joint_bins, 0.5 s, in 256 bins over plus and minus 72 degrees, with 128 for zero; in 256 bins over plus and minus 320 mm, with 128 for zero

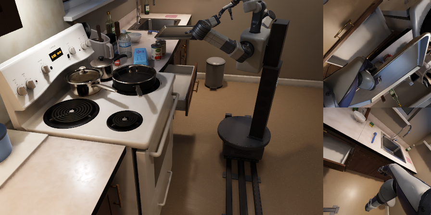R joints 24 101 18 111 102 -90 24, 402 -432 1099, 0 0 -100, 100 0 0, 96, tips 15 -12 123, 21 106 124, 4 106 125, -13 107 122, -28 104 102. L joints 126 34 -96 126 70 -104 -82, 514 166 1097, 95 30 4, 0 -13 99, 0, tips 14 -40 123, 21 -54 126, 4 -53 126, -12 -51 121, -27 -49 109. Torso joints 536. Base. Camera -292 1941 1667, 43 -73 -53, -87 -49 -2

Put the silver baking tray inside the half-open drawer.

128 128 128 128 128 128 128 255 128 128 128 128 128 128 128 128 128 128 128 128 128 128 128 128 128 128 128 128 128 128 0 128 128 128 128 128 128 128 128 128 128 127 128 128 128 128 128 131 119 128
